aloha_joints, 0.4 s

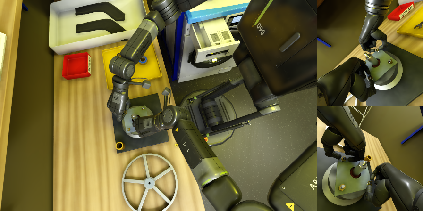R joints 56 19 -67 72 63 -48 -10, 553 6 74, 4 6 -100, 58 81 8, 7, tips 17 31 107, 18 63 108, 6 43 74, -10 41 66, -21 39 59. L joints 78 34 -110 107 25 -60 91, 475 90 73, 8 -1 -100, -99 15 -8, 8, tips 18 -31 106, 18 -63 108, 7 -43 75, -10 -40 67, -21 -39 60. Torso joints 368. Base. Camera 412 222 710, -2 -31 -95, -97 23 -6
[1.353, 0.590, -1.927, 1.865, 0.428, -1.055, 1.593, 0.08, 0.018, -0.031, 0.106, 0.018, -0.063, 0.108, 0.007, -0.043, 0.075, -0.010, -0.040, 0.067, -0.021, -0.039, 0.060, 0.977, 0.326, -1.176, 1.256, 1.098, -0.833, -0.173, 0.08, 0.017, 0.031, 0.107, 0.018, 0.063, 0.108, 0.006, 0.043, 0.074, -0.010, 0.041, 0.066, -0.021, 0.039, 0.059, 0.368, 0.000, 0.000, 0.000]

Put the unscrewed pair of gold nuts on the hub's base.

[1.353, 0.589, -1.928, 1.864, 0.429, -1.054, 1.593, 0.07, 0.017, -0.031, 0.106, 0.017, -0.063, 0.108, 0.006, -0.043, 0.075, -0.010, -0.040, 0.066, -0.021, -0.039, 0.059, 0.978, 0.325, -1.175, 1.251, 1.100, -0.832, -0.177, 0.08, 0.016, 0.031, 0.107, 0.018, 0.064, 0.108, 0.006, 0.043, 0.074, -0.010, 0.041, 0.066, -0.021, 0.039, 0.060, 0.368, 0.000, 0.000, 0.000]
